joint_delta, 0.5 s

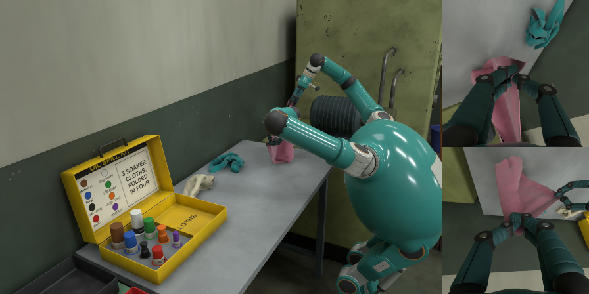R joints 138 75 -60 105 103 -100 -37, 490 -162 1187, 45 12 -88, -23 97 2, 0, tips 0 0 143, 12 -1 146, -12 5 147. L joints 143 64 -95 124 -106 58 109, 527 23 1026, 61 -31 -73, 79 25 55, 0, tips 0 0 143, 12 -3 148, -12 -4 148. Torso joints 385. Base. Camera -196 1475 1643, 54 -76 -37, -83 -56 -6

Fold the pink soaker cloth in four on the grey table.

R500500500500500500499500t500527480i500477485m500475485 L500500500499501500499500t500473481i500528482m500527483 B500500500
